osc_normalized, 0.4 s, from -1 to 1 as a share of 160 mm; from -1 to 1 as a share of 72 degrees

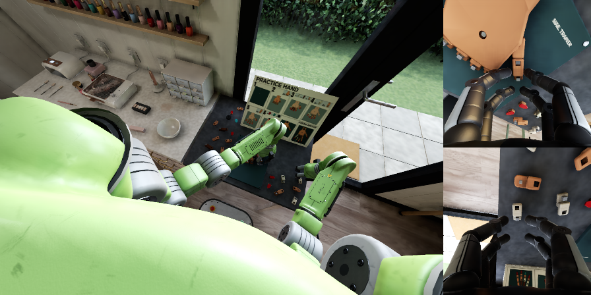R 446 -287 48, 14 3 -99, -18 98 0, 26, tips 19 -21 146, 18 21 146, -18 21 147, -18 -21 147. L 451 -68 34, -12 -7 -99, 66 -75 -2, 20, tips 18 18 146, 18 -17 146, -18 -11 146, -18 12 146. Base. Camera 91 22 795, 41 17 -90, 38 -93 0

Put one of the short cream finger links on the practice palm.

[0.000, 0.000, 0.000, 0.000, 0.000, 0.000, 0.57, 0.000, 0.000, 0.000, 0.000, 0.000, 0.000, 0.000, 0.000, 0.000, 0.000, 0.000, 0.000, -0.002, -0.002, 0.042, 0.000, 0.000, 0.000, 0.68, 0.000, 0.000, 0.000, 0.000, 0.000, 0.000, 0.000, -0.030, 0.000, 0.000, 0.015, 0.000, 0.000, 0.000, 0.000]
